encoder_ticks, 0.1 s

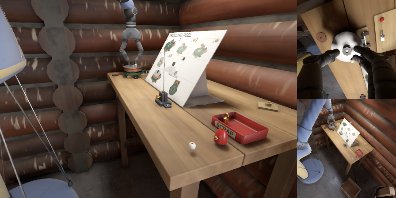R joints 132 -16 -143 96 -21 35 -132, 711 212 956, 0 0 -100, 91 -40 0, 39, tips 0 -31 176, 15 30 178, -15 30 178. Torso joints 667. Base. Camera 404 -792 1083, 36 86 -36, 92 -38 0
3549,1860,418,3136,1809,2443,547,39,0,-31,176,15,30,178,-15,30,178,667,0,0,2048

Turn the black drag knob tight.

3544,1863,422,3136,1801,2439,546,38,0,-32,176,15,30,178,-15,30,177,667,0,0,2048
